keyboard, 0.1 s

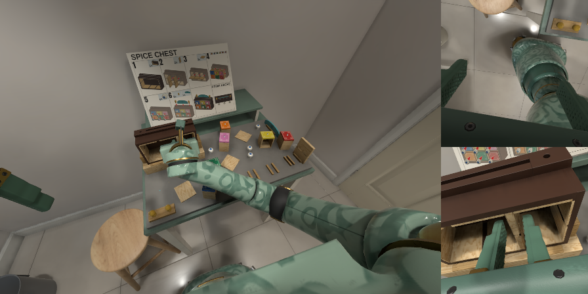R -156 396 380, -31 48 82, 94 0 35, 22. L -327 221 69, 0 100 0, 96 0 27, 110. Base. Head -16 48. Camera 1346, 0 75 67, 100 0 0

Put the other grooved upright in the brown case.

R> d12 r1 s3
